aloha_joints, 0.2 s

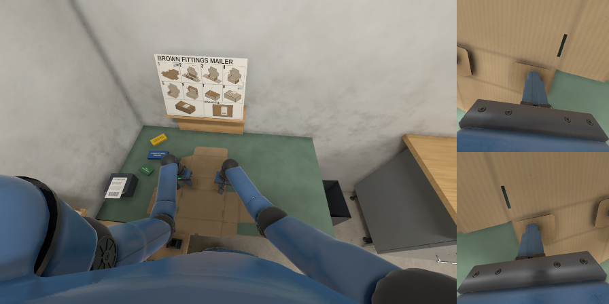R joints -34 27 48 12 -68 26, 489 108 20, -1 23 -97, -6 97 23, 0. L joints 17 11 72 13 -86 -15, 480 286 20, 1 -23 -97, -5 97 -23, 0. Torso joints 800. Base. Head 8 55. Camera 101 10 915, 57 8 -82, 14 -99 0
[0.297, 0.192, 1.248, 0.225, -1.501, -0.267, 0.00, -0.585, 0.468, 0.835, 0.215, -1.189, 0.458, 0.00, 0.800, 0.000, 0.000, 0.000, 0.141, 0.960]

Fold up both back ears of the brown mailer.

[0.299, 0.174, 1.342, 0.198, -1.570, -0.252, 0.00, -0.581, 0.423, 0.979, 0.191, -1.292, 0.480, 0.16, 0.800, 0.000, 0.000, 0.000, 0.139, 0.960]
